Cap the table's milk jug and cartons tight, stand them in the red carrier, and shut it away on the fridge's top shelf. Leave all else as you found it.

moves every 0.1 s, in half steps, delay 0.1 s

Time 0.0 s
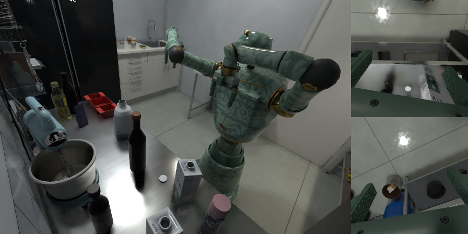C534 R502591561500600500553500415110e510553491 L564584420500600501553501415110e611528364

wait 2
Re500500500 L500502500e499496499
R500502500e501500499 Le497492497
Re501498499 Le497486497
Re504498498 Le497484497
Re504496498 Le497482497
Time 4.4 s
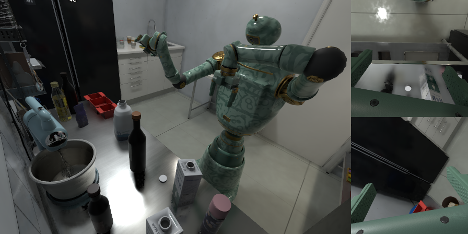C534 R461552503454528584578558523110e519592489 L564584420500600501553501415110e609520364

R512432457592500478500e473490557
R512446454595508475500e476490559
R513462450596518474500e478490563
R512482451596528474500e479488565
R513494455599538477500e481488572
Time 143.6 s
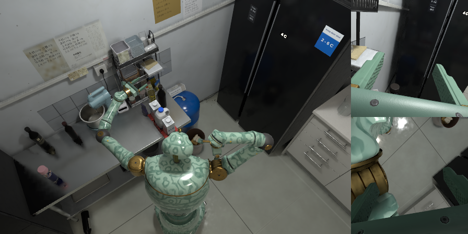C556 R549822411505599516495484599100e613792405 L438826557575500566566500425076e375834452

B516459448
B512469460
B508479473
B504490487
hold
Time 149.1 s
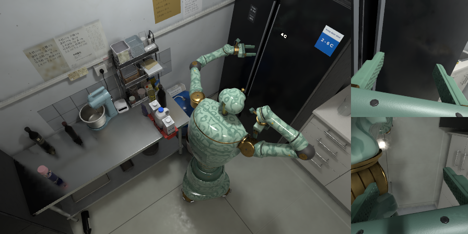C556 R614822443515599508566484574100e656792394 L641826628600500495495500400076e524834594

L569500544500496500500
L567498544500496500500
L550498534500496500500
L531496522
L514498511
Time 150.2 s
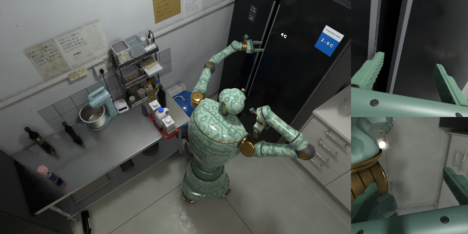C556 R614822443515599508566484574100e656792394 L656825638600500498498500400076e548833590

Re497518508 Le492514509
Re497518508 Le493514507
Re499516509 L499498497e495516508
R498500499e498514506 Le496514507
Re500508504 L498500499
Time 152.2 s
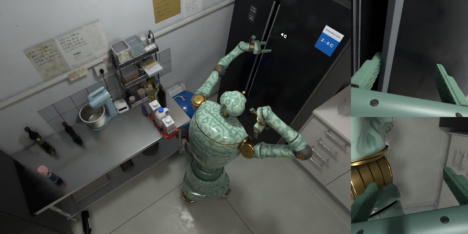C556 R614822444515599508566484574100e656797396 L669826635600500498498500400077e563836585

L457500459500502500500
L440498438500506500500
L426498422500510500500
L426498415500512500500
L434500418500514500500
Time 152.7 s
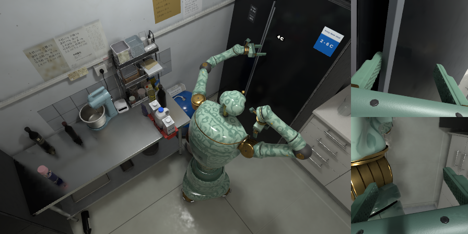C556 R613822444515599508566484574100e656797397 L656826625600500496496500400077e541838594

L438502423499516502500
L436502426499518502500
L433500427500518500500e430498498
L436500429500520500500
L442498430500520500500
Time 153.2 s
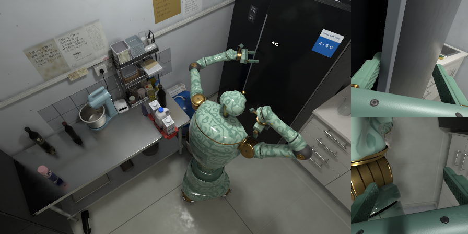C556 R614822443515599508566484574100e656797396 L639826605598500481481500402076e517838595

L447502431500522500500
L450500433500522500500
L451500436500522500500
L456500439502522501500
L468500454502516501500
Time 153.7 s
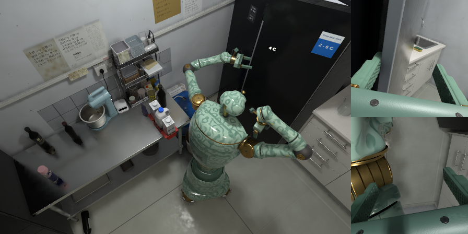C556 R614822443515599508566484574100e656797396 L627826588593500464464500407076e506841594

L478500472500512500500
L473500495
L460498510
L455498519500502500500
L458498521
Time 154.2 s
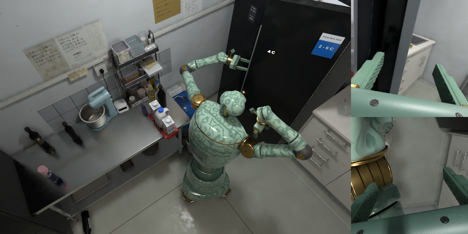C556 R614822443515599508566484574100e656797396 L619826587591500459459500409076e502842593

L470500517
L481500512
L491500504
hold
hold
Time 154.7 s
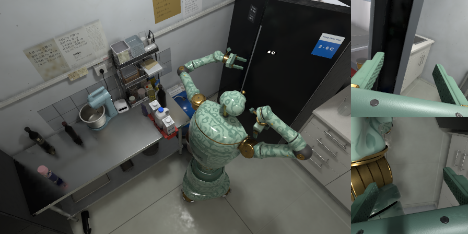C556 R614822443515599508566484574100e656797396 L613826590591500458458500409076e497843591

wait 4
L500500500
hold
hold
L500498500
L500498500500498500460
L503496507500496500460
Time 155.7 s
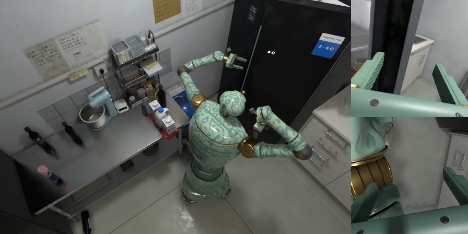C556 R614822443515599508566484574100e656797396 L614826590591500458458500409076e497843591

L504496519500494500460
L516496546500492500464
L530498569500492500500
L545498585500492500500e556490516
L555498585501492498500
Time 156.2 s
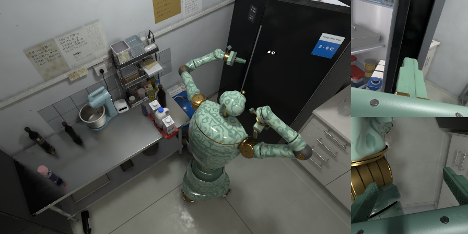C556 R614822443515599508566484574100e656797396 L617826599593500463463500407000e501842593

L563496550501494498500
L562498506500496500500
L544498471500502500500
L520500453500510500500
L495500447501516503500
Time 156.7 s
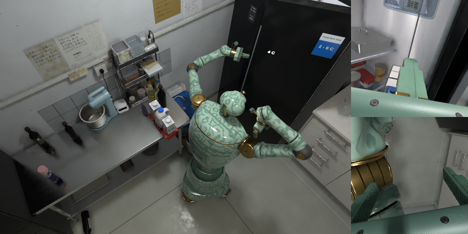C556 R614822443515599508566484574100e656797396 L631826607594500465465500406000e516841596

L480500442501520503500
L473500433501524503500
L472502428501524503500
L473502426501526503500
L474502422499528502500e489496498
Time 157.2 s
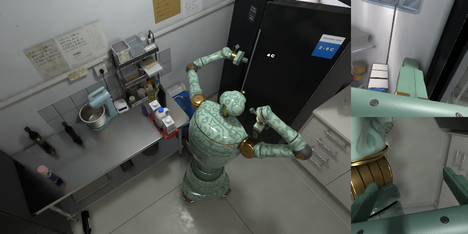C556 R614822443515599508566484574100e656797396 L627826590585502448448499415000e513841595

L474500417500528500500
L472500409502530501500
L472500402502530501500
L474500399500530500500
L478500396500530500500
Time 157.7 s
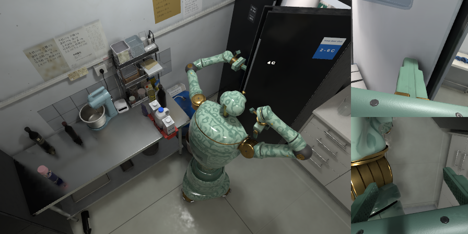C556 R614822443515599508566484574100e656797396 L621827570571503430430499429000e513841595

L482500394500528500500
L488498388498526499500e527494503
L492496386498524499500
L498496383498524496500
L504496384498520496500
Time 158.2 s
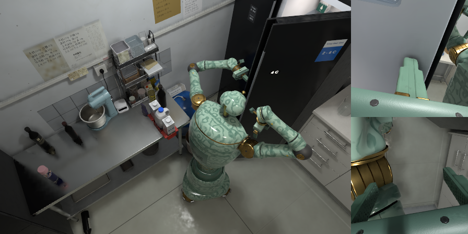C556 R614822444515599508566484574100e656797396 L617826542552502415415499448000e519840596

L510496383496518495500
L515494386496514495500
L521492388494512494500e585498490
L528492392494508494500e588498485
L533492395494506494500e591502480
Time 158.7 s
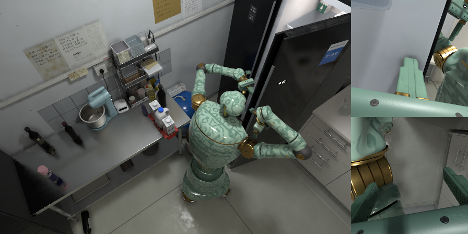C556 R614822444515599508566484574100e656797396 L621825510537496407407502463000e541841594

L536492402493502493500e590506474
L537492408493500493500
L539492416493498493500
L541490424493498493500
L542490430493496493500
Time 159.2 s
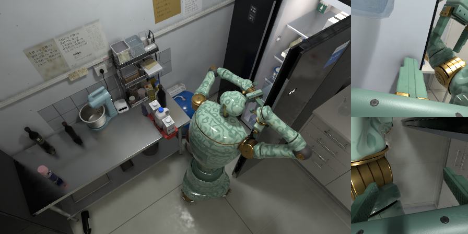C556 R614822443515599508566484574100e656797396 L630823485535488407407505464000e564843586

L542492437493494493500
L542492441493492493500
L539492446493492493500
L537492453494492494500
L536492459494492494500
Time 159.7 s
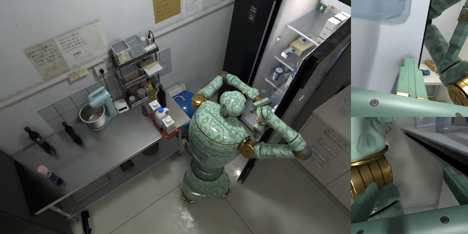C556 R614822443515599508566484574100e656797396 L641821469538481410409508460000e579847574

L532492461494494494500
L530492464496494495500
L529494469495492497500
L528494470495492497500
L527494472496492495500
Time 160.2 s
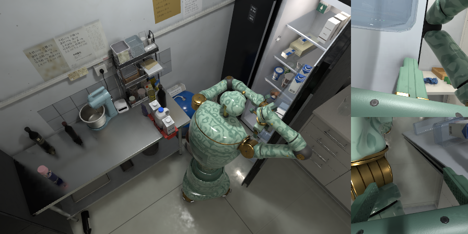C556 R614822443515599508566484574100e656797396 L648819461542475413411510455000e586850566

L528494470496492495500
L522494473496494495500
L493496493496496495500
L459496517498496496500
L425498540
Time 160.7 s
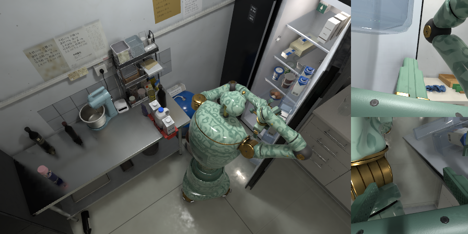C556 R614822443515599508566484574100e656797396 L653818454545471416414512450000e591853559

L408496555500496500500
L424486575497482501500
L452472590497466501500e429468571
L494458603496450500500e440456554
L528448605494440498500e457446534
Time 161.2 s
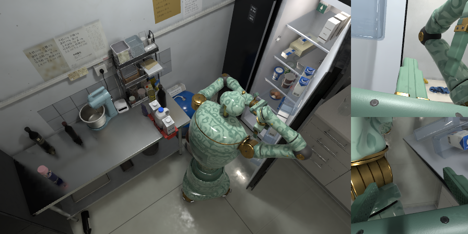C556 R614822443515599508566484574100e656797396 L636814474560469426425511435000e573847579

L547444605492434497500
L551440610492430497500
L547440613492430497500
L539442607493434496500
L524464567495456497500
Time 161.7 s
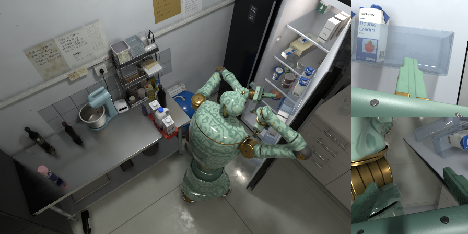C556 R614822443515599508566484574100e656797396 L647799502589464473474507404000e570834581

L511484528
hold
hold
L511476547498472496500
L522454592496442495500
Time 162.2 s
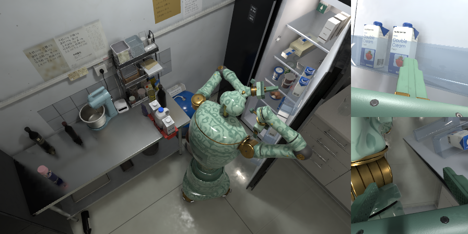C556 R614822443515599508566484574100e656797396 L649796508592463486487505401000e571833580

L523440614495428492500
L518438613495428492500
L514440608497432493500
L510448596497438493500
L507462571499454494500
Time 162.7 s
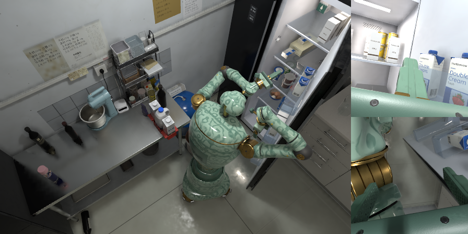C556 R614822443515599508566484574100e656797396 L654783534583458538542502409000e576828574

L504476543500470496500
L501486522
hold
hold
hold
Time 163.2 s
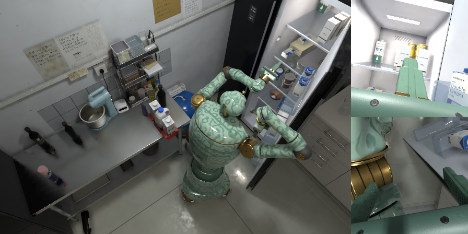C556 R614822443515599508566484574100e656797396 L655777545570456556562500422000e579827570

R500490507502508504460e505500515 L497510501497502498540
R500480519504520505460e509496527 L493526503492508497540
R499462539507538511460 L487552509484516495530
R497446557506550516485 L484576514478522493500
R495434572503544518500 L480594516473526490500e472576537
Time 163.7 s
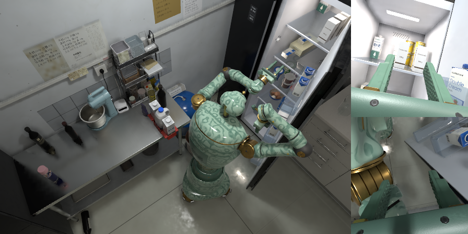C556 R614816449511599509579486559046e656794403 L654785546573459554556492418046e578836575

R495432582498524515500 L479604518469526490500
R493436590492490509500 L479598518468524491500
R489442592490462505500 L483588515471522493500
R488448590491442504500 L488564511479516496500
R489458578492438502500 L493540507488508497500
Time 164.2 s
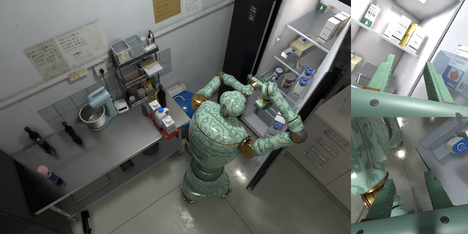C556 R613801469501600503582497557046e649784417 L649808550581465547537468413046e570852581

R494470555494450501500 L496518502494504498500
R496480536498466499500
R498490515498484499500
R500496504
hold
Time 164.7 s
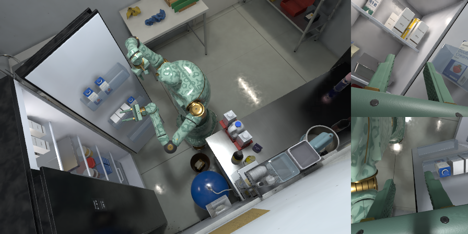C566 R405787446501600502434502425046e386769504 L360805382412467465479463590046e436849340

hold
hold
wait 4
B499500502
B498499506
B495498513
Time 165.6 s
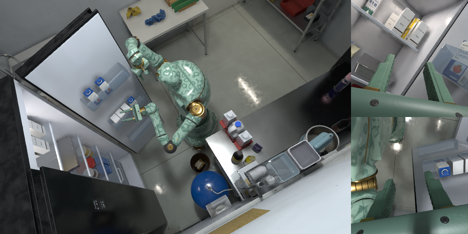C566 R405787446501600502434502425046e386769503 L360805382412467465478463590046e437849340

B492497521
B488496530
B486495537
B483494543
B481493549
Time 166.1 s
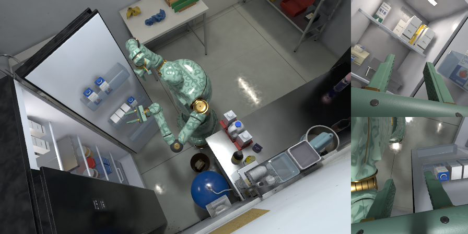C566 R411786444500600502441502419046e385769499 L372805376416467457469463588046e454849342

B479492556
B477491561
B474490567
B472490572
B472489575
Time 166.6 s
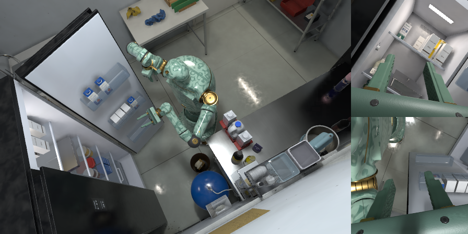C566 R421787442500600502458502409046e386769492 L396805368426467441453463580046e481849350

B471488579
B469487583
B467487586
B467487587
B467486588
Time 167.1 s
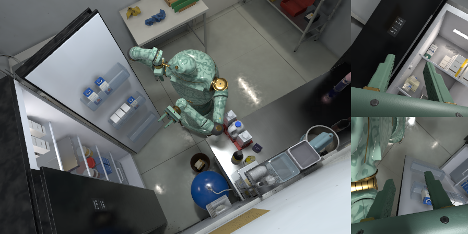C566 R439787443499600502489502401046e391769478 L439805365448467421430463561046e529849378

B467486587
B466486588
B468487586
B468487585
B469488583
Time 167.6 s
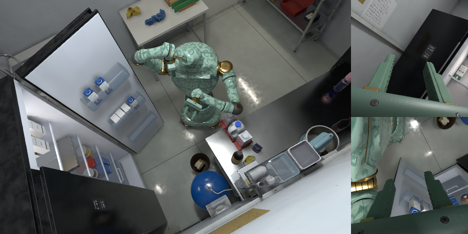C566 R456786450499600501521502402046e399769468 L480805375476467409415463537046e562849416

B470488579
B471489576
B472489573
B474490567
B476490564
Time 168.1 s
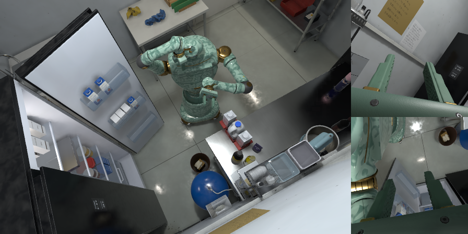C566 R467786459499600501544502410046e406769462 L509805393499467406408463514046e577849448

B478492557
B480493552
B483494545
B485494539
R498500499 B488496531
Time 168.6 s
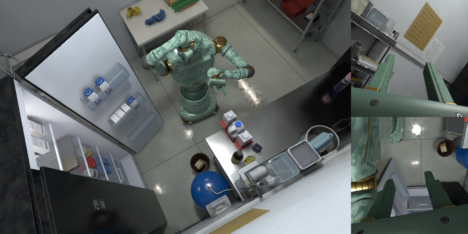C566 R475786468498600501562502421046e414769459 L529805412518467408407463495046e584849479

B491497524
B494498516
B497499509
hold
hold
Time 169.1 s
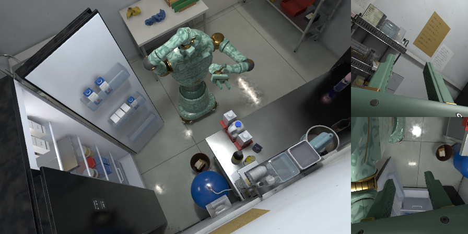C566 R477787472498600501568502427046e417769458 L535805420526467409408463488046e585849491

hold
hold
hold
R503510495496502494500 L501512503500500504500
R506524483493504486500 L505528504500502509500
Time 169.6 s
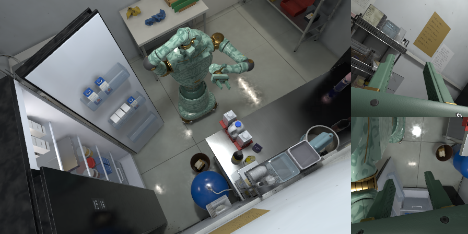C566 R477787471500600500567500426046e417770457 L536806420526467409408462488046e585849491

R509546467492510474500 L506556505501504518500
R513562453492514465500 L509578509500506524500
R517576444493516457500 L513598510499506530500
R519584440495518454500 L516608514500506533500e503576541
R517586440500518452500 L514612513501504536500e501572545
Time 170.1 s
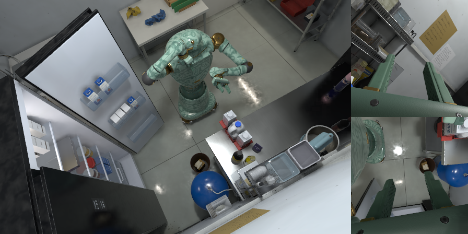C566 R481804459530595491554475419046e409789435 L538827422528473408419442492046e586866498

R517586440506516450500 L514612513501504536500e500570548
R517584440513514449500 L514612513499504535500e496568551
R519586440517512448500 L516614512498504537500e496564556
R518584442521510450500 L516612512498502537500e494556555
R517584444525508450500 L516614514498502537500e492550556
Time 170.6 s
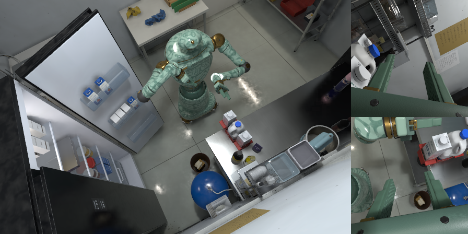C566 R485827443567574494529466410046e389823426 L542857426532482407441419495046e585883512

R514584445529504452500 L513614515499500535500e490546555
R514584445533502453500 L514614513498500537500e489542552
R514582447539498454500 L514612513497500536500e488538550
R513582444543496456500 L516612514497500536500e487536547
R513584442546498457500 L516614514497500536500e484532543
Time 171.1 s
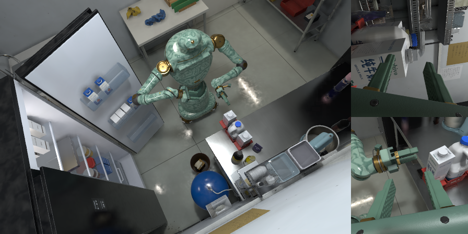C566 R489849429591539512518487402046e371848437 L546887430536491407470405497046e582893525

R515584443548502463500 L516612512497498536500e482528538
R522586453554510470500 L515604511497498534500e480524533
R528588462558520474500 L512592512499498530500e481522527
R535582477557530482500 L508566510499498522500e485516517
R539574487556538488500 L504542506498498514500e491510509
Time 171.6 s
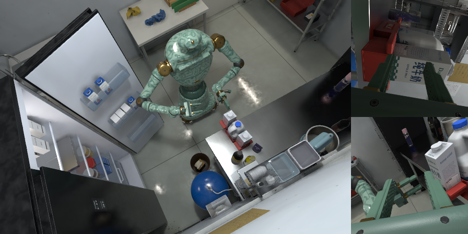C566 R494869418599509512509526404046e373865441 L549910433539499408495400499046e579899533

R541566497555542490500 L503520503
R539560501553546491500
R539556502549546490500 L500498500
R538556504549548485500
R537558506548548482500e555584530
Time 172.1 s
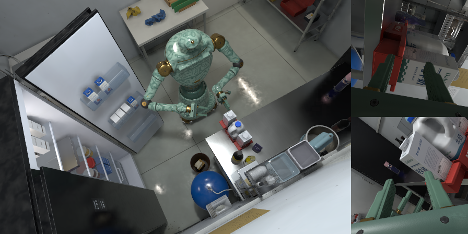C566 R505888416596502471478571433046e381879443 L549914433539500408500400500046e577900534

R537556506547548480500e566604553
R538556504545548474500
R536554503542546471500
R533554504539548467500
R532554506536548464500
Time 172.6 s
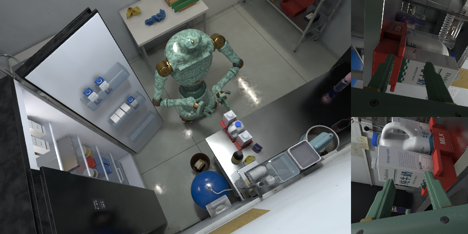C566 R513902417578502438476593472046e397902458 L549914433539500408500400500046e577900534

R531550505530544463500
R528544506525538465500
R520532505516530474500
R514518504510518483500
R506506501504508491500
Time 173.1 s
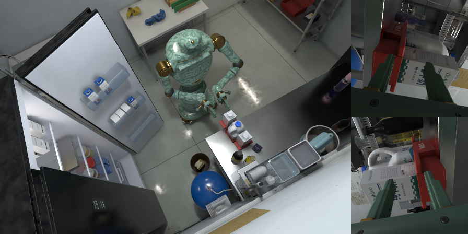C566 R520914418553500415499600500046e423916487 L549914433539500408500400500046e577900534

R502500501
hold
hold
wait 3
R501498498
hold
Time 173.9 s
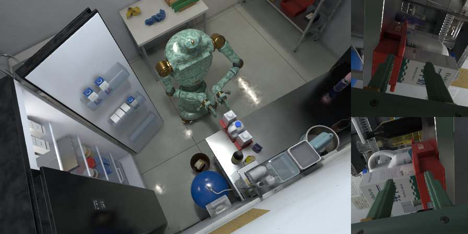C566 R521914418552500414500600500046e424916488 L549914433539500408500400500046e577900534

R500498500
hold
R500500500 L500500500
R507502490 L505502489
R515504476 L510506474
R530512454 L521512450502498501500
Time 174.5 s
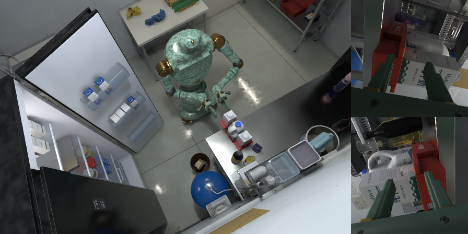C566 R522915416552500414500600500046e425916486 L550915431539500408500400500046e577900532

R540516437500498500500 L529518432
R542514433e542486442 L531516428
R537508438 L528510434
R533502447 L524504443
R528500454 L523500451e496484461
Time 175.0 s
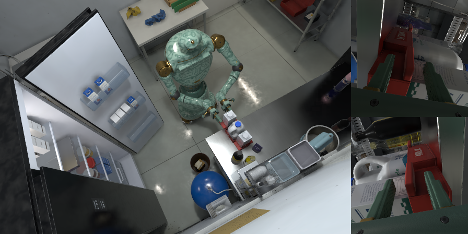C566 R531918401552499415501600500046e434913476 L557918415540500408500400500046e575898523

R525500461 L518498457e496484465
R522500466 L515498463e496488471
R515498476 L510498474e497492479
R509498485 L508498484
hold
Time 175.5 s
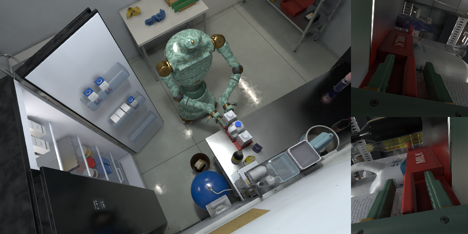C566 R537918392552500415500600500046e442909468 L561919405540501408500400499046e574895515

L501498498
hold
hold
R500500500499500502460 L499498502500500500460
R500498500500500500460 L499498502500500500460
R500498500500500500463 L500500500500500500472
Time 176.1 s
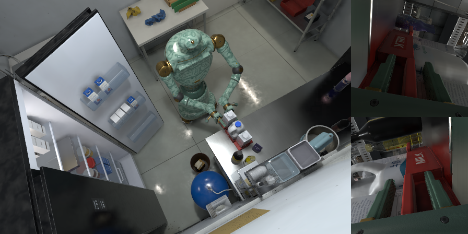C566 R537918392552500415500600500022e443909468 L562918405540501408500400499013e574895514

hold
hold
hold
hold
hold
